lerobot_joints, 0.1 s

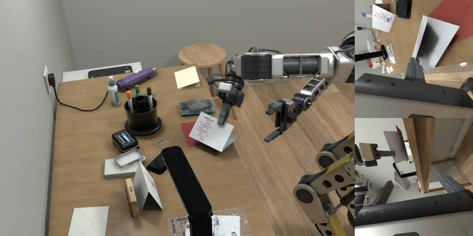R joints 32 11 -88 88 -139 -10 -99, 297 221 0, 18 98 0, 0 0 -100, 110. L joints 106 50 -128 110 70 -107 57, 391 393 91, -9 74 -66, -7 -67 -74, 0. Torso joints 313. Camera -263 1495 998, 50 -66 -57, -82 -57 -6
{"right_j1.pos": 31.8, "right_j2.pos": 11.1, "right_j3.pos": -87.8, "right_j4.pos": 88.3, "right_j5.pos": -138.8, "right_j6.pos": -9.9, "right_j7.pos": -98.5, "right_grip.pos": 100, "left_j1.pos": 105.8, "left_j2.pos": 50.0, "left_j3.pos": -127.6, "left_j4.pos": 109.8, "left_j5.pos": 70.4, "left_j6.pos": -106.8, "left_j7.pos": 56.5, "left_grip.pos": 0, "t1.pos": 313.3}

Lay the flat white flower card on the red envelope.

{"right_j1.pos": 31.8, "right_j2.pos": 11.1, "right_j3.pos": -87.8, "right_j4.pos": 88.3, "right_j5.pos": -138.8, "right_j6.pos": -9.9, "right_j7.pos": -98.6, "right_grip.pos": 100, "left_j1.pos": 106.7, "left_j2.pos": 50.4, "left_j3.pos": -128.6, "left_j4.pos": 112.4, "left_j5.pos": 64.9, "left_j6.pos": -104.1, "left_j7.pos": 51.0, "left_grip.pos": 0, "t1.pos": 313.4}
